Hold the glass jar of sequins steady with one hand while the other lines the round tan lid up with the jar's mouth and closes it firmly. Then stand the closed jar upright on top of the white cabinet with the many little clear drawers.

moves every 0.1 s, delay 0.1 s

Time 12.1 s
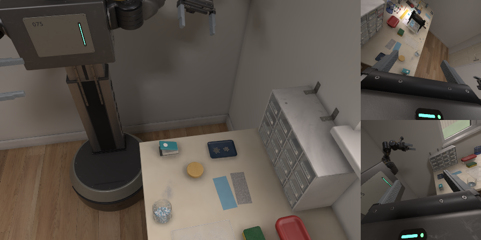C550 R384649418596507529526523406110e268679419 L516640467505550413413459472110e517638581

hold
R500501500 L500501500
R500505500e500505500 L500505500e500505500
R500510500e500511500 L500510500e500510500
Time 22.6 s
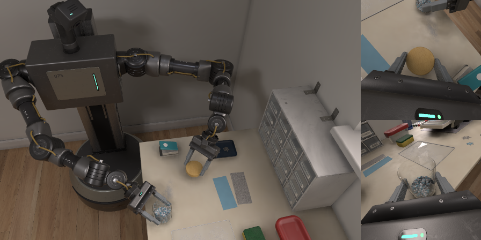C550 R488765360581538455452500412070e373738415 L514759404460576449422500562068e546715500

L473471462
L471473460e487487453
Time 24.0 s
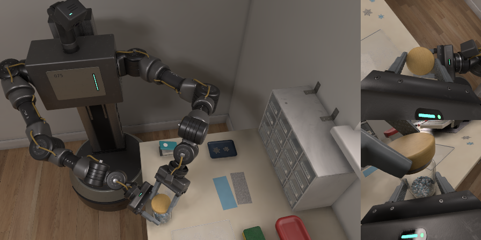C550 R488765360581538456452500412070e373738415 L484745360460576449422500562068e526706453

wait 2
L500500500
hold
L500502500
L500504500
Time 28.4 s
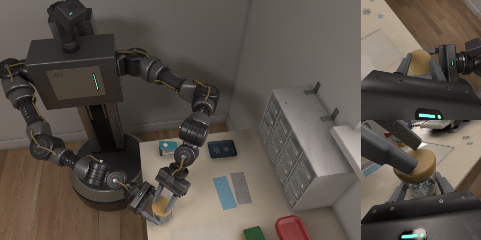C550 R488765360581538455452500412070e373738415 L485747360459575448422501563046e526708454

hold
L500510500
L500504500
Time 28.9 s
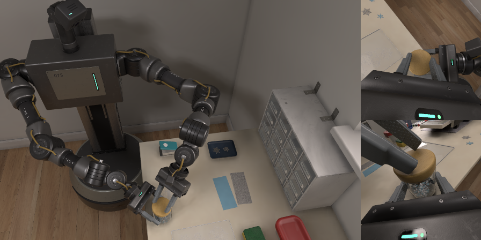C550 R488765360581538455452500412070e373738415 L485747360459575448422500563046e526708454

L500492500
hold
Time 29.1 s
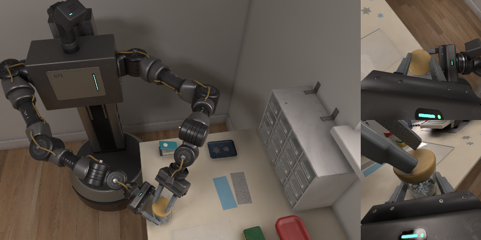C550 R488765360581538456452500412070e373738415 L485747360459576449422500562046e526707453

hold
hold
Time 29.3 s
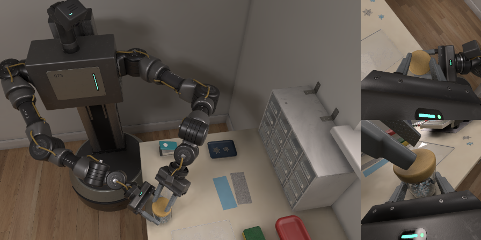C550 R488765360581538456452500412070e373738415 L485746360460576449422500562046e526706453

R500499500500500500525 L500499500500500500540
L499499500500500500540
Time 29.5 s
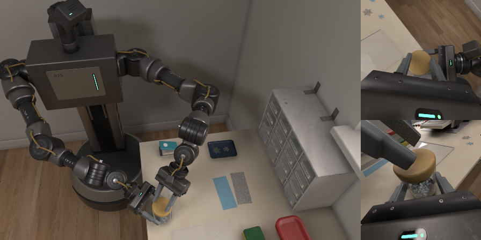C550 R488765360581538456452500412070e373738415 L485746360460576449422500562046e526706453

L499499501500500500540
L499500500500500500532
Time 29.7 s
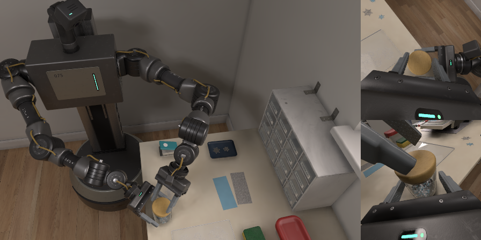C550 R488765360581538456452500412094e373738415 L485745360460576449422500562066e526706453

L500500500
hold
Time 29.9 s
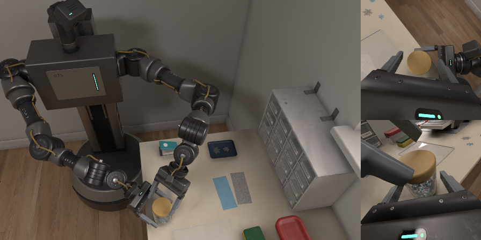C550 R488765360581538456452500412095e373738415 L485745360460576449422500562091e526706453

R499500501
R496498503
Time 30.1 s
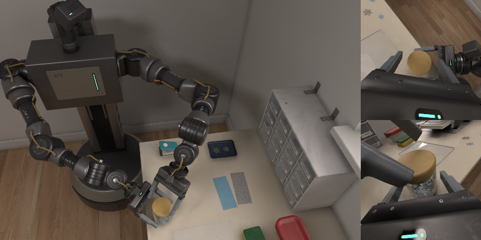C550 R488765360581538456452500412095e373738415 L485745360460576449422500562091e526706453

R490496505 L500500500
R481492509 L500503500
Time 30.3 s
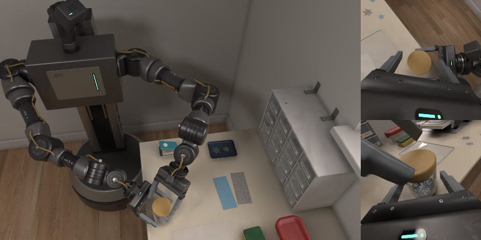C550 R487764361581538455452500412095e372738414 L485745360460576449422500562091e526706453

R474488514500500499503 L499507500500499500500
R467484518 L499514500500498500500
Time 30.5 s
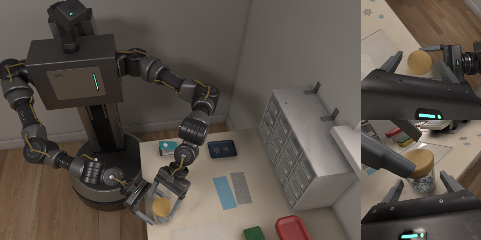C550 R483763363581538455452500412095e367740412 L485746360460576449422500562091e526707453

R462482521500500500508 L499520500499497500500
R459479522 L500525499499496501500
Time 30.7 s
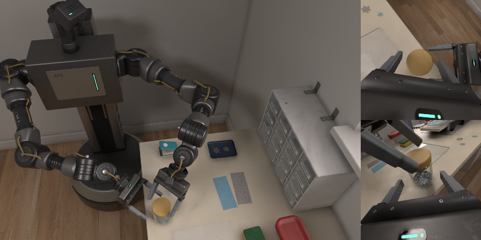C550 R476759367581537455452500412095e359742409 L484749360460576449421500561091e526708453

R460477522500499500513 L500529500499495501500
R464478521e468503492 L500527499499495501500
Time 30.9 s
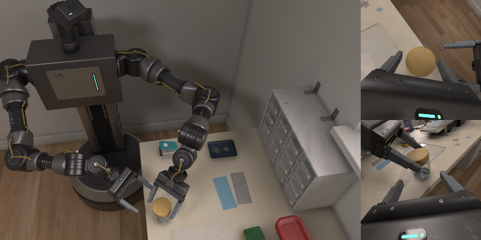C550 R468755371581537455452500413101e350744406 L485755360461575447419500559091e527711454

R468481518500500500503e473502494 L500524500498496501500
R476486513e482500496 L500517500499497501500
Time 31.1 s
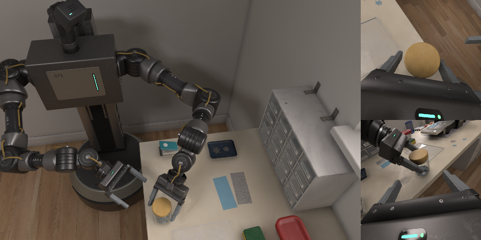C550 R461751375582537455452500412110e343744405 L484760359463575445417500556091e528715455

R485491508e490498498 L500511500499498500500
R494496504
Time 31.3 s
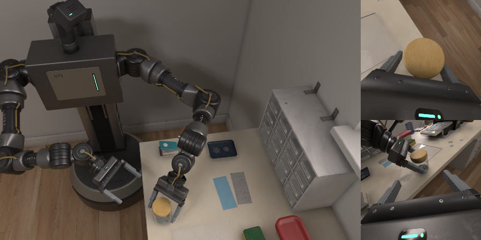C550 R457748377581537455452500412110e339744404 L485763359464574444416500554091e528718456

R498499501 L500502500
R500500500
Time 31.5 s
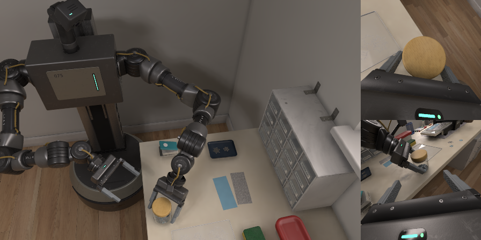C550 R456747378581537455452500412110e338744403 L484764359464574443416500554091e528719457

L500500500500500500460
L500499500500500500460
L500499500500500500460
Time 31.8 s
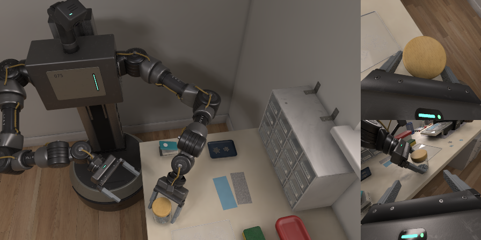C550 R456747378581537455452500412110e338744403 L485764359464574443416500554091e528719457

hold
L500500500500500500460
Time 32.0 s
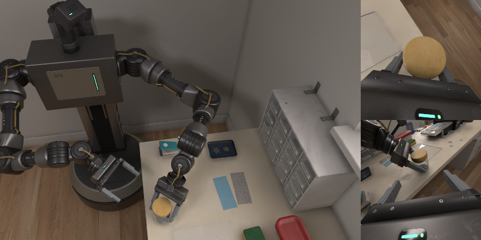C550 R456747378581537455452500412110e338744403 L485764359464574443416500554070e528719457

L500500500500500500490
L500499500500500500490
L500497500500500500490
L500493500
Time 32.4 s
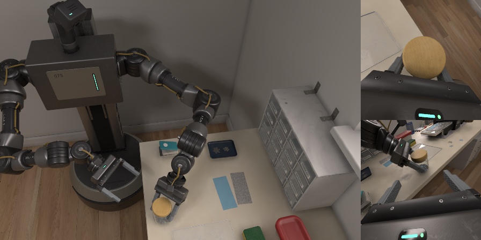C550 R456747378581537455452500412110e338744403 L485764359464574443416500554069e528719457

L500485500
L499478500
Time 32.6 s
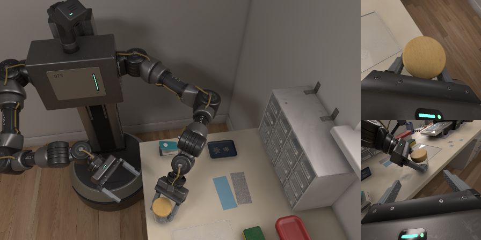C550 R456748378581537455452500412110e338744403 L485764359464574444416500554069e528718456

L499475501
L499476501
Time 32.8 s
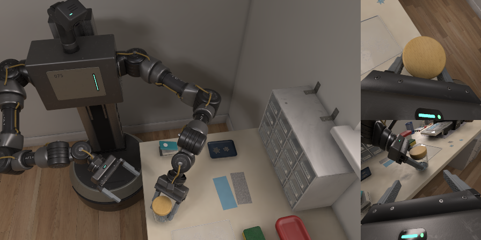C550 R456748378581537455452500412110e338744403 L485760359464574443416500554069e528716456

L500482501
L500487500
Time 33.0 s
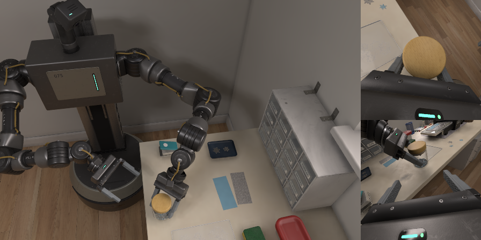C550 R456747378581537455452500412110e338744403 L485755359464574444416500554069e528714456

L500494500
hold
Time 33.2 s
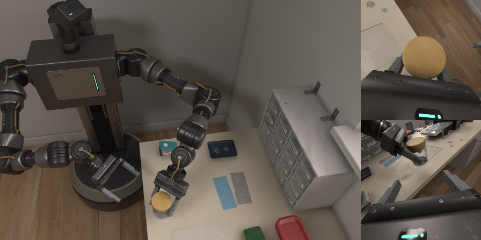C550 R456747378581537455452500412110e338744403 L485752359464574444416500554069e528713455

hold
hold
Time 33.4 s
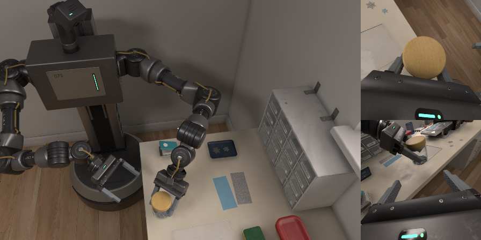C550 R456748378581537455452500412110e338744403 L485752359464574444416500554069e528712455

R499497501 L500496501
R499493500e500493500 L500492501e501491501
R499487500e500487500 L500486501e501485501
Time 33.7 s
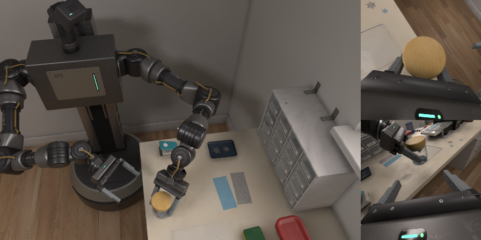C550 R456747378581537455452500412110e338744403 L485752359464574444416500554069e528712455

R500482500e500482500 L499481501e500480500
R500478501e501479500 L499478501e500479500
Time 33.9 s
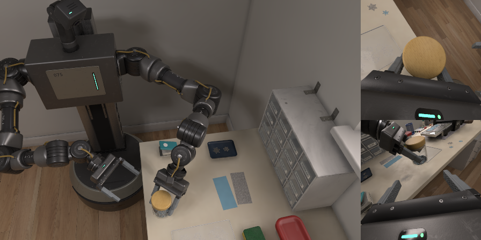C550 R456745378581537455452500412110e338741403 L485749359464574444416500554069e528709456

R500473501e501475499 L500473500e500475500
R499472501e501474499 L500472500e500475499
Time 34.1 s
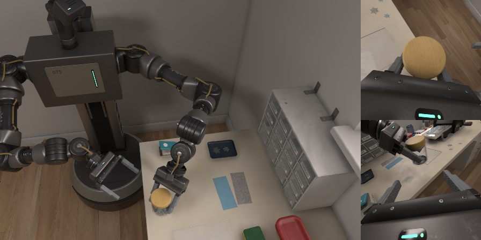C550 R456741378581537455452500412110e338737403 L484745359464574444416500554069e528705456

R499475501e501476499 L500474500e500476500
R500478500e501479500 L499478501e500479500
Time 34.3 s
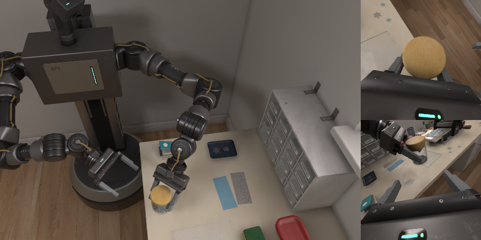C550 R456735378581537455452500412110e338732403 L485739359464574444416500554069e528700455

R500480500e500480500 L500479501e500480500
R500480500e500480500 L500479500e500480500
